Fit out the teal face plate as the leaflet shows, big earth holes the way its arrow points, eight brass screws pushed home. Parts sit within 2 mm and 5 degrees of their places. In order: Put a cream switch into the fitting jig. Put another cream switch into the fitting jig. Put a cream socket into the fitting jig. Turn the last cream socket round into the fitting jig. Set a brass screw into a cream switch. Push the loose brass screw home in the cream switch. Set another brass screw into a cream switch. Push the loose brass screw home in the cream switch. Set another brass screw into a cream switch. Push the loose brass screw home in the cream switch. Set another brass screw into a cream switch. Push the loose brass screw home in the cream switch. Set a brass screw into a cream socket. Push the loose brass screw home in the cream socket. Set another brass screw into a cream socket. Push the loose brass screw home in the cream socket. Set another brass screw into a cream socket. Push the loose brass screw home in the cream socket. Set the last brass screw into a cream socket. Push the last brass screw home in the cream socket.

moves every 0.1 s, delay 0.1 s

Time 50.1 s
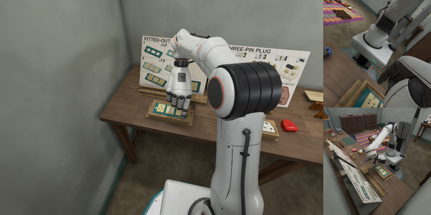C549 R521633366501600500502500400065t522506677i522624678m508562605r486557594l470555584e532546299

R501499499500472499500t500510500i500489499
R502500499501471499500t500509499i500488489
R502500499500472499500t500509495i501488484
R502499499500472499500t500510489i502489482
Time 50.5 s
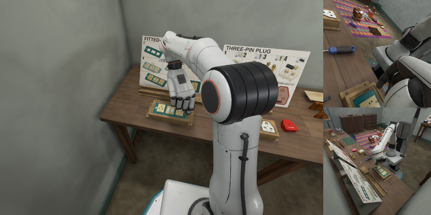C549 R522633366500600501544501410042t522520675i522605667m508562605r486557594l470555584e528545295

R502499499500472499500t501509483i502490489
R502499499500472499500t500504490i502490495
R502500499500471499500t501505489i501491499
R502499499501472499500t501509494i501489500
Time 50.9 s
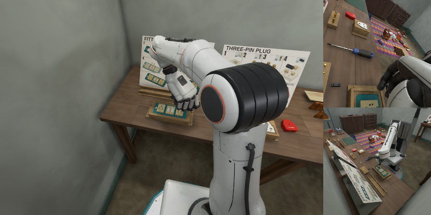C549 R523634366500600501578500438026t523530659i525593657m508562605r486557594l470555584e527541288

R502499499501472500500t501511495i500495500
R503499499500471500500t501509499i500495500
R502499499500473499500t501506500
R502499499501473499500t500508500
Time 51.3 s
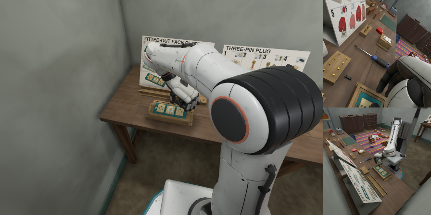C549 R530632366500600500596500471012t524541655i525587657m508562605r486557594l470555584e534536280

R502499499501472500500t500499499i500497499r500500499
R503499499501471500500t500501499i501495498m500500497r500501497l500501497
R502499499501472500500t500502500i500499500m500500501r499500500l500500501
R502499499501472500500t500505500r500500501l500500501
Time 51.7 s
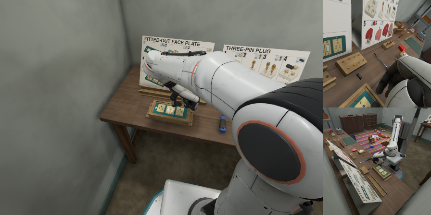C549 R531632366500600500598500520007t524544654i526583656m509562603r486557592l470556583e539532265

R502499500501472500500t500501500i500499500m500500502
R502499500501473500500t500502499i501496498m500500498r500500498l501500498
R502499499501472500500t501500500i500499499m500501500r499500500l501500500
R503499499501473500500t500502500i500501500r500500501
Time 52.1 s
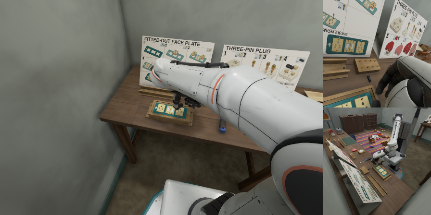C549 R531633366500600500584500555003t524547654i526582656m509561604r486557593l470555583e543531256

R503499499501475500500i500502501l500500501
R503499499501480500500
R503499500501486501500i499500500
R503500500501493501500
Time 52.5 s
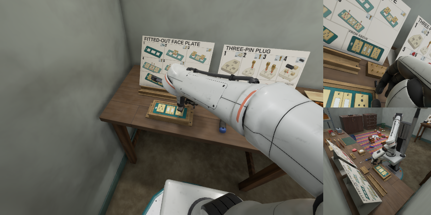C549 R532633366500600500560500580004t524548654i526584657m509562605r486557594l470555584e548531246

R503500500
R503499500
hold
hold
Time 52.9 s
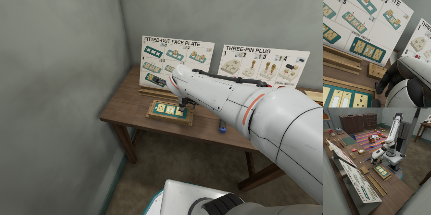C549 R533633366500600500557500582003t524549654i525585657m509562605r486557594l470555584e548531244

Ri501500500
hold
hold
R500500500i499500500
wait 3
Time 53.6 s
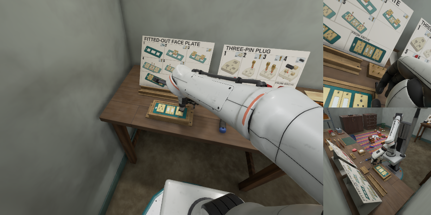C549 R533633366500600500557500582004t524549654i525585657m509562605r486557594l470555584e548531244

R504501510497500497500
R509502520494500494500
R512504529492501492500
R514505534492501490500
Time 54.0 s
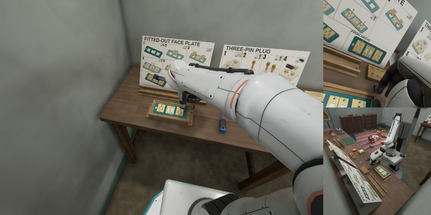C549 R536634374507599492557502582004t524549654i525585657m509562605r486557594l470555584e544531256

R517505539492500489500
R518505541492500490500
R517505540492501490500
R515506536492500489500
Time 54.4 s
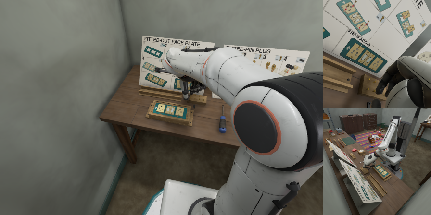C549 R543636389520596480558505581004t524549654i525585657m509562605r486557594l470555584e540534274

R512509528492500489500
R508511520493500490500i501500500
R504510511495500492500
R501508504497500494500
